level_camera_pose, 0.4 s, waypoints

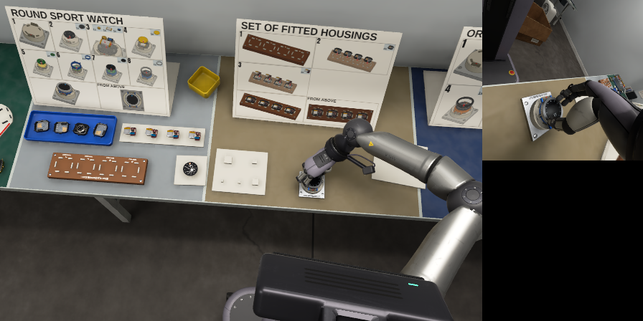R 184 1115 384, -1 100 0, -90 -1 -43, 32, tips 11 18 104, 20 62 105, 4 63 105, -8 36 48. Base. Camera 1165, -1 93 36, 100 1 0
R546779346499600500410499457032t500500500i500500500m500500500r500500500 B500500500

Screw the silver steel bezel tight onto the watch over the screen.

R546779346499600500410499457050t502489501i500509500m501506500r500498508
